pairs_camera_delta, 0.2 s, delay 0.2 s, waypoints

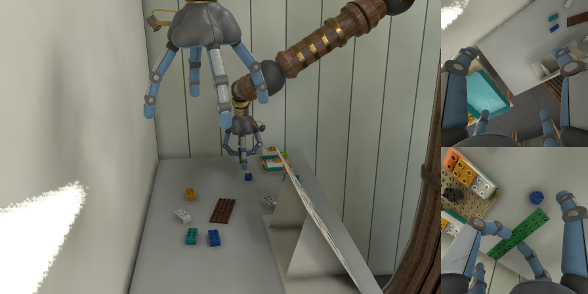R 92 35 1811, 4 93 37, -100 4 0, 25, tips 0 -22 163, 118 0 176, 0 23 163, -130 0 171. L -24 -83 809, 5 93 37, -28 -34 90, 195, tips 0 110 179, 110 0 179, 0 -110 179, -110 0 179. Camera 769, -5 -93 -37

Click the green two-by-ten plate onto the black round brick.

R: position x=+89 y=-24 z=+23 rotation rx=-0.2 ry=-2.3 rz=-1.1 grip=-14 thumb thumb_x=+0 thumb_y=+13 thumb_z=-10 index index_x=-2 index_y=+0 index_z=+1 middle middle_x=+0 middle_y=-20 middle_z=-14 ring ring_x=-1 ring_y=+0 ring_z=+0 | L: position x=+0 y=+0 z=+0 rotation rx=+0.1 ry=+0.0 rz=+0.0
